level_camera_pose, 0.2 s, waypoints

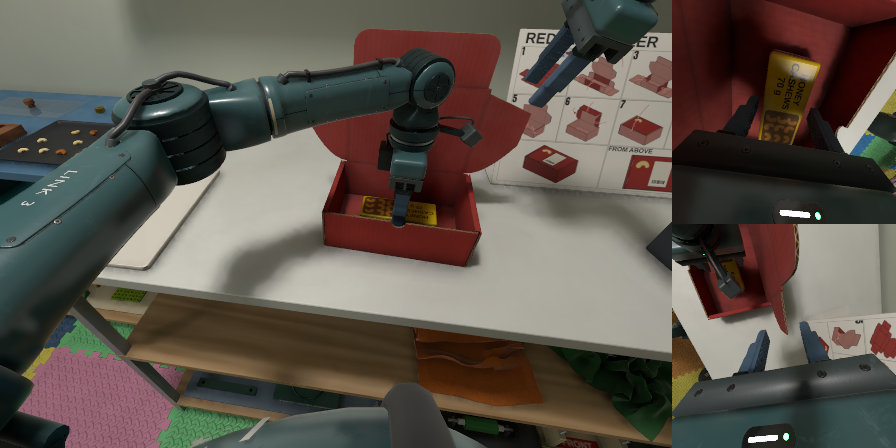R 284 149 446, -20 93 31, 20 -27 94, 44. L 110 339 408, 0 100 -1, -21 -1 -98, 68. Base. Head 12 43. Camera 393, 0 68 73, 100 0 0
R571537362480593531520473594044 L528585352500600499479499402068 B500500500 E500500

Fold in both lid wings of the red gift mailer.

L525572351500600500479500402045
